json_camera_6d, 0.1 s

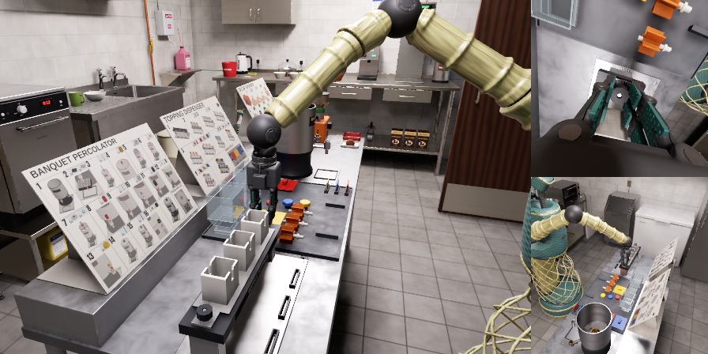R -4 101 986, 0 93 38, 96 10 -25, 25. Base. Camera 614, 0 -93 -38
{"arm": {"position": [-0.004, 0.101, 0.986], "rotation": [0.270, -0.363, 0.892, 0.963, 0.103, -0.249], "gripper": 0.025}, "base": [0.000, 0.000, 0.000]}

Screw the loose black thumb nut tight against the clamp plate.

{"arm": {"position": [-0.004, 0.100, 0.984], "rotation": [0.263, -0.363, 0.894, 0.965, 0.100, -0.243], "gripper": 0.040}, "base": [0.000, 0.000, 0.000]}
